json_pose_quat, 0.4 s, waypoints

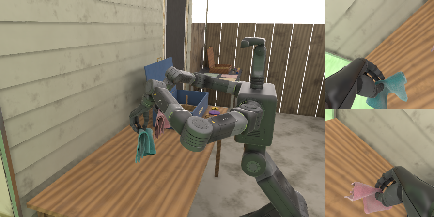R 499 40 1108, -14 -1 -99, 99 4 -14, 6, tips 11 37 124, 22 58 125, 4 59 126, -13 53 122, -28 54 109. L 478 311 1106, -14 1 -99, -99 7 14, 4, tips 11 -39 123, 21 -57 125, 3 -59 125, -12 -53 122, -28 -54 109. Base. Camera 8 1307 1572, 33 -89 -31, -94 -35 1
{"right": {"position": [0.499, 0.040, 1.108], "rotation": [0.048, -0.690, -0.720, 0.050], "gripper": 0.006, "thumb": [0.011, 0.037, 0.124], "index": [0.022, 0.058, 0.125], "middle": [0.004, 0.059, 0.126], "ring": [-0.013, 0.053, 0.122], "little": [-0.028, 0.054, 0.109]}, "left": {"position": [0.478, 0.311, 1.106], "rotation": [0.047, 0.681, -0.729, -0.051], "gripper": 0.004, "thumb": [0.011, -0.039, 0.123], "index": [0.021, -0.057, 0.125], "middle": [0.003, -0.059, 0.125], "ring": [-0.012, -0.053, 0.122], "little": [-0.028, -0.054, 0.109]}, "base": [0.000, 0.000, 0.000]}

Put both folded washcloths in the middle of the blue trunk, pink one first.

{"right": {"rotation": [0.048, -0.691, -0.720, 0.050], "gripper": 0.000, "thumb": [0.017, 0.051, 0.120], "index": [0.021, 0.049, 0.122], "middle": [0.004, 0.054, 0.123], "ring": [-0.012, 0.052, 0.122]}, "left": {"position": [0.479, 0.310, 1.107], "rotation": [0.046, 0.682, -0.728, -0.051], "gripper": 0.000, "thumb": [0.016, -0.050, 0.119], "index": [0.021, -0.050, 0.122], "middle": [0.004, -0.054, 0.123], "ring": [-0.013, -0.053, 0.121]}, "base": [0.003, -0.116, 0.000]}
